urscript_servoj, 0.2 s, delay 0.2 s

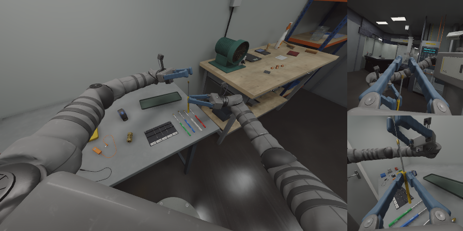R joints 52 12 -43 54 -74 97 -111, 583 65 177, -28 95 11, 95 29 -13, 8. L joints 76 30 -88 50 -23 117 -137, 593 95 319, -35 -85 40, -92 39 4, 19. Camera 96 21 575, 65 18 -74, 27 -96 0
servoj([0.9137, 0.2068, -0.7583, 0.9358, -1.2962, 1.6994, -1.9339]) # right
rq_move(240) # right
servoj([1.3335, 0.5170, -1.5361, 0.8799, -0.3965, 2.0471, -2.3907]) # left
rq_move(216) # left

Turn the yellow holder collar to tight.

rq_move(244) # right
servoj([1.4892, 0.5426, -1.6236, 0.8883, -0.6061, 2.0007, -2.3112]) # left
